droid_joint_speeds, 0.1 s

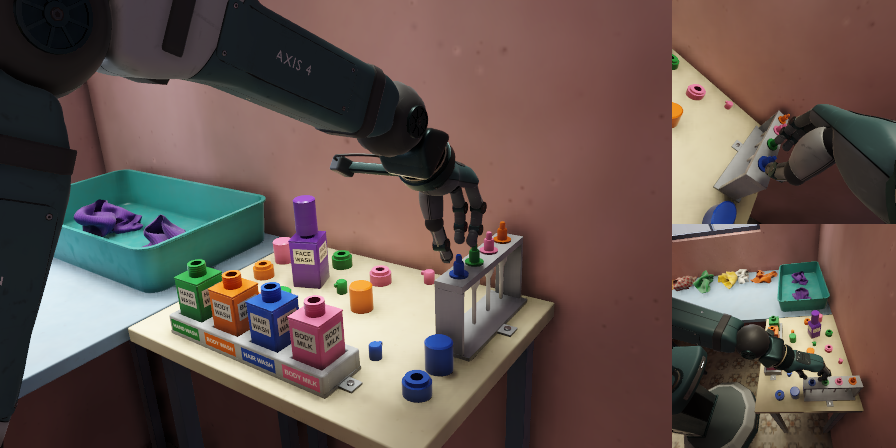R joints 4 16 100 18 -3, 665 -33 951, 14 -4 -99, 99 -3 14, 30, tips 16 24 124, 24 69 126, 6 69 125. Torso joints 469. Base. Camera 7 -395 1269, 71 61 -35, 63 -78 -7

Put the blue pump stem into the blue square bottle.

[0.00, 0.05, 0.05, -0.09, 0.00, 0.71, -0.005, 0.025, 0.001, 0.000, -0.030, 0.000, 0.000, -0.023, -0.003, -0.001, 0.000, 0.000, 0.00]
